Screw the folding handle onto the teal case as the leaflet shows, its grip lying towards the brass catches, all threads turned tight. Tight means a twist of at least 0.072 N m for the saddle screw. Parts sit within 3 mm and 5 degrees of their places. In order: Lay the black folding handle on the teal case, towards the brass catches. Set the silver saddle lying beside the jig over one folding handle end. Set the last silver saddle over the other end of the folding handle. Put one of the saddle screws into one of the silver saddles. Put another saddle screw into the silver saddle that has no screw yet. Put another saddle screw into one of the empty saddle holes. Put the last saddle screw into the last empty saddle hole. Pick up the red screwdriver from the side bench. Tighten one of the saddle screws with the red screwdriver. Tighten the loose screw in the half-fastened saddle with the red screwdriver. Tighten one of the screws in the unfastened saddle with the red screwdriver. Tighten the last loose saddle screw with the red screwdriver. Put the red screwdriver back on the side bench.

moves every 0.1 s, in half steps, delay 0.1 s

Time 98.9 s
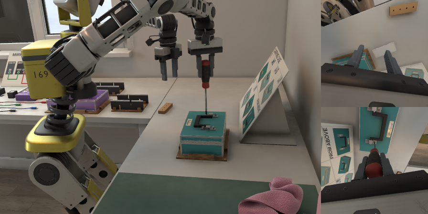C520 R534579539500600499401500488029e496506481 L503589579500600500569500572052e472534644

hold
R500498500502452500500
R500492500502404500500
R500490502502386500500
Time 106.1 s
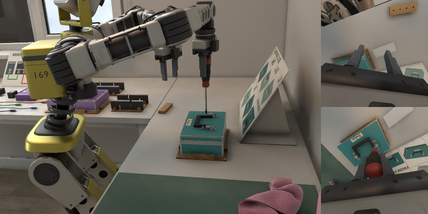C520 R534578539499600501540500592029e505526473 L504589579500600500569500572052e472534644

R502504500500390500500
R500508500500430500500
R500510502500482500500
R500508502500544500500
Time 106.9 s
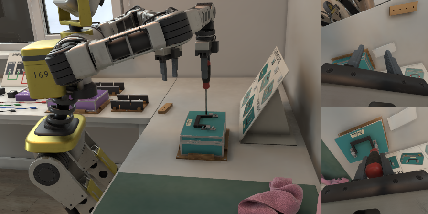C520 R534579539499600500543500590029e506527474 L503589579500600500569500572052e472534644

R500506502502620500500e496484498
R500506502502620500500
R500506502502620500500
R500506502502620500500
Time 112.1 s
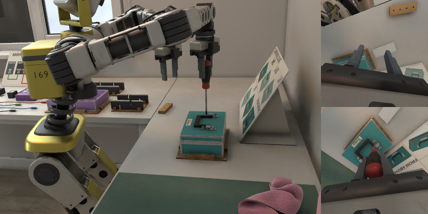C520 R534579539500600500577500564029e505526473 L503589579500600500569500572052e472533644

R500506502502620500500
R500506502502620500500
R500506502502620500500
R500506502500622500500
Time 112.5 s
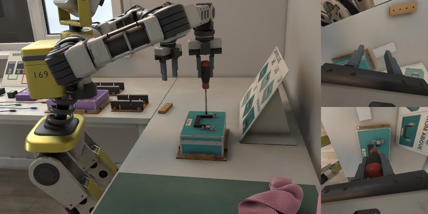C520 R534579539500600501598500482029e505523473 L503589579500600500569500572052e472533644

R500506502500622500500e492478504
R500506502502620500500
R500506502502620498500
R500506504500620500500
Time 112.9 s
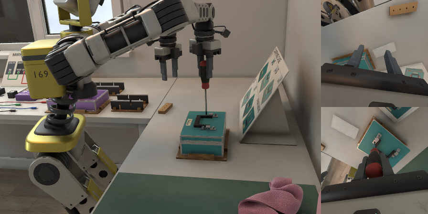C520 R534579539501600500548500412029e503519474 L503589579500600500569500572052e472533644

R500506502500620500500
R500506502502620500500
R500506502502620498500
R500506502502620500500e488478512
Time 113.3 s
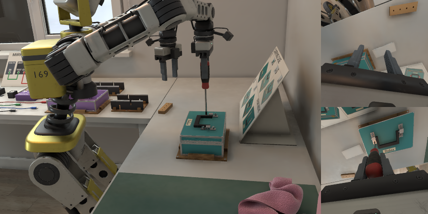C520 R534579539501600499463500407029e502515476 L503589579500600500569500572052e472533644

R502506502502620500500
R502506502502620500500
R500506500500612500500
R500506500502572500500
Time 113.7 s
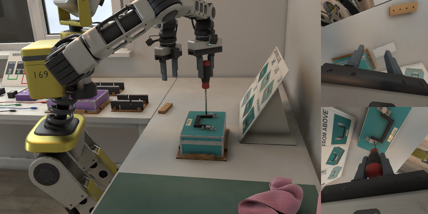C520 R534579540500600499405500468029e499511479 L503589579500600500569500572052e472533644

R500506500502528500500
hold
R500506502500502500500
hold
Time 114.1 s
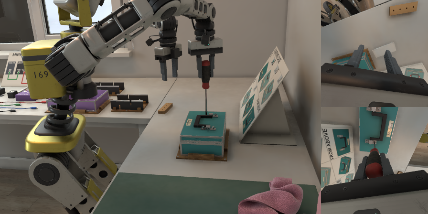C520 R534579539500600499401500488029e498509479 L503589579500600500569500572052e472533644

R500504502500494500500
R500498500502454500500
R500492500502408500500
R500490502500388500500
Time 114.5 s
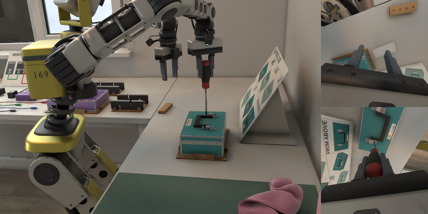C520 R534579539500600499406500465029e498510479 L504589579500600500569500572052e472533644

R500494502500384500500
R500500500500382500500
R500500498500382500500
R500500500500382500500
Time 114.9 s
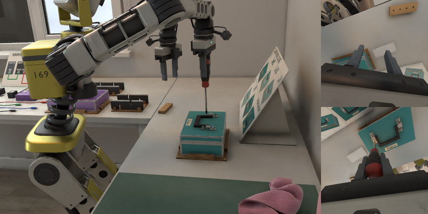C520 R534578540501600500466500406029e501514476 L504589579500600500569500572052e472533644

R498500502500382500500e506514494
R498500500500382500500
R500500498500382500500
R500500498500382500500
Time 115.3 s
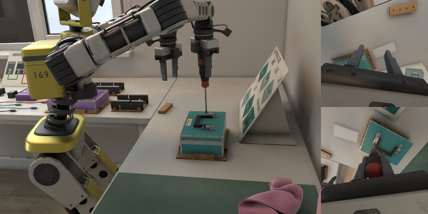C520 R534578540501600501551500414029e503518474 L504589579500600500569500572052e472533644

R500500500500382500500
R498500500500382500500
R500500500498384500500
R500500500498384500500
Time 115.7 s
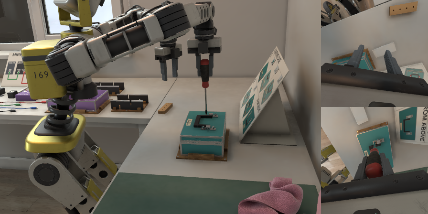C520 R534578539501600501599500485029e504522473 L504589579500600500569500572052e472533644

R500500500500382500500e504510500
R500500498500382500500
R500498498500382500500
R502500500500382500500
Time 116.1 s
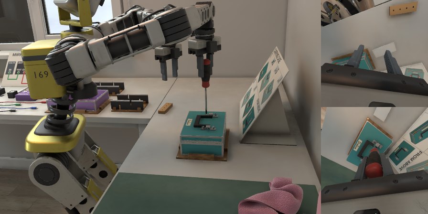C520 R534578539500600501575499566029e505525473 L504589579500600500569500572052e472533644

R502500500500382502500
R500502500498382500500
R500506502500390500500
R500508502500430500500
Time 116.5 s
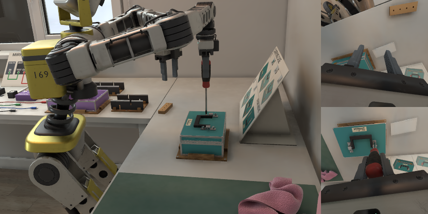C520 R534578539499600500498500600029e506529473 L504589579500600500569500572052e472533644

R500510500500482500500
R500508500500540500500
R500506500500586500500e498492498
R500506500500606500500
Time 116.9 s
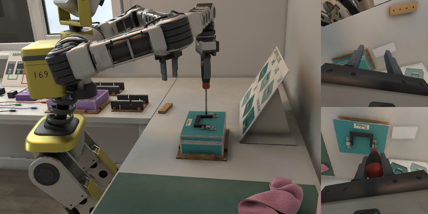C520 R534579539499600500499500600029e506530473 L503589579500600500569500572052e472533644

R498506500500610500500
R498506500502610500500
R500506502502610500500
R500506502502610500500e496484500
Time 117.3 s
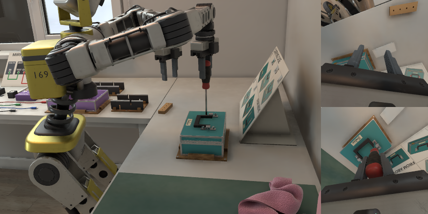C520 R534579539500600500571500571029e506527473 L503589579500600500569500572052e472533644

R500506502502610500500
R498506502502610500500
R500506502502610500500
R500506502502610500500
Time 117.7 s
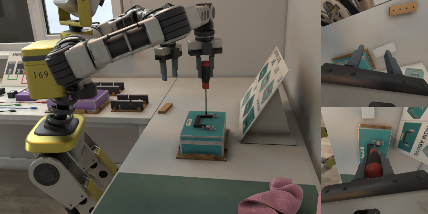C520 R534579539500600501600500498029e505524473 L503589579500600500569500572052e472533644

R500506502502610500500
R500506502500610500500
R500506504500610500500
R500506502502610500500e492478504
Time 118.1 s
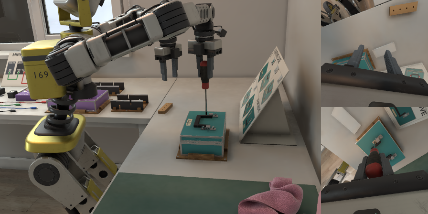C520 R534579539501600500568500427029e504522474 L503589579500600500569500572052e472533644

R500506502502602500500
R500506502502566500500
hold
R500506502502506500500
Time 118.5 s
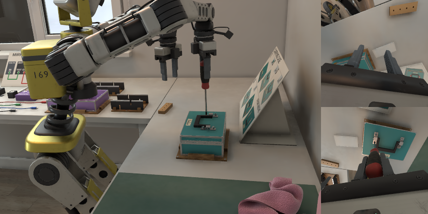C520 R534579539501600500516499401029e502518475 L503589579500600500569500572052e472533644

hold
hold
R500506502502530500500
R500506500502560500500
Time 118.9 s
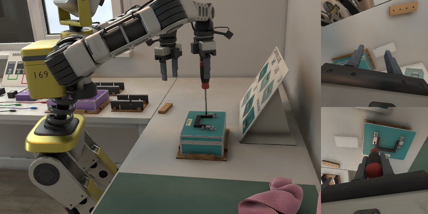C520 R534579539501600500513499401029e502518475 L503589579500600500569500572052e472533644

R500506500502572500500
R500506500500566500500
R500506502500542500500
R500506502500518500500
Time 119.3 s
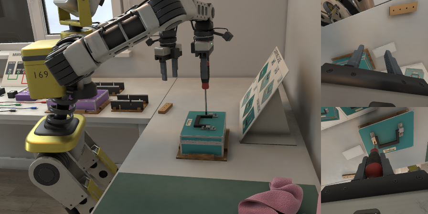C520 R534579539501600499468500405029e502516476 L503589579500600500569500572052e472533644

hold
R500506500
R500506500502508500500
R500506500502538500500
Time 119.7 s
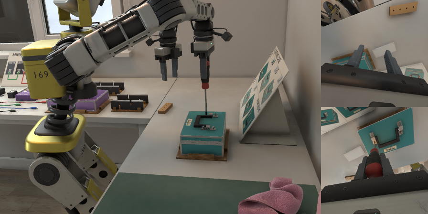C520 R534579540501600499464500407029e501515476 L503589579500600500569500572052e472533644

R502506500502564500500
R502506500500550500500
hold
R500506500
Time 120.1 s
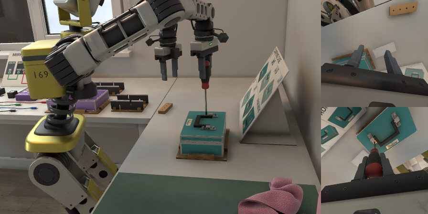C520 R534579540501600499438500421029e501514477 L503589579500600500569500572052e472533644

hold
R500506500502502500500
R502504500502492500500
R502500500500480502500
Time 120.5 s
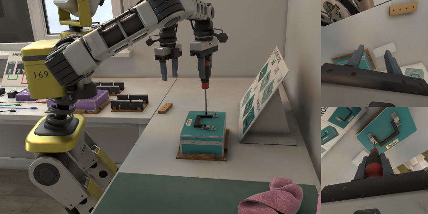C520 R534579539501600499439500421029e501514477 L503589579500600500569500572052e472533644

R500492500500484500500
R500484500502488500500
R502484500502470500500
R506490498500442500500
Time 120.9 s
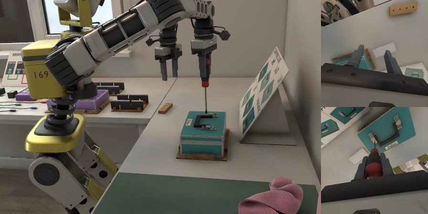C520 R534577539501600500450500413029e501514476 L503589579500600500569500572052e472533644

R508496498498416500500
R506498498498398500500
R506498500500390502500
R506498498500390502500
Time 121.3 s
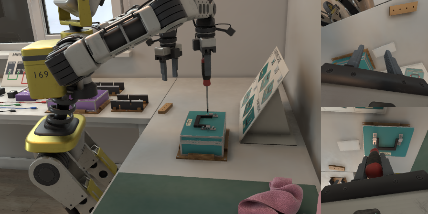C520 R536576539501600500514499401029e502517475 L504589579500600500569500572052e472533644

R508500498498390500500
R508498498498390500500
R506498500500390502500e504510500
R506498498500390502500
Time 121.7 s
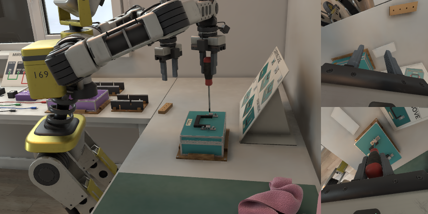C520 R537576539500600499582499443029e504521475 L504589579500600500569500572052e472533644

R508498498500390500500
R508500498500388500500
R508500498500388502500
R508498498498390502500
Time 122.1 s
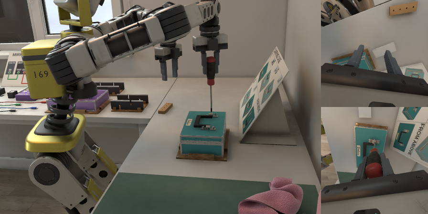C520 R539576538500600500598500522029e505524475 L504589579500600500569500572052e472533644

R508498498500390500500
R506498500500390500500
R506498498500390500500
R506498500500388502500
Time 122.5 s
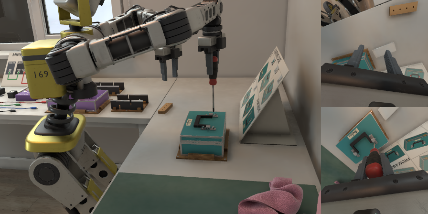C520 R540575538500600500551500586029e506527475 L504589579500600500569500572052e472533644

R508500498498388502500
R508498498498390500500
R506498498500396500500
R506498498500408502500
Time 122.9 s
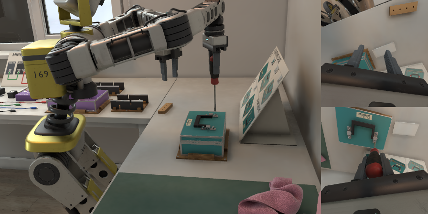C520 R542575537500600499472501596029e506529476 L504589579500600500569500572052e472533644

R504500500500444502500
R500500502500478500500
hold
hold
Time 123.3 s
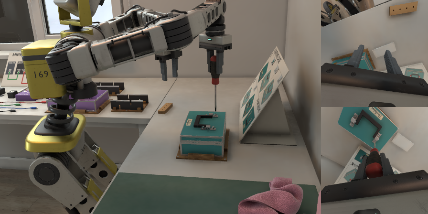C520 R543575537500600499440500580029e506530476 L504589579500600500569500572052e472533644

R500506498500500500500
R500512498500498500500
R500516500
R500514500500508500500
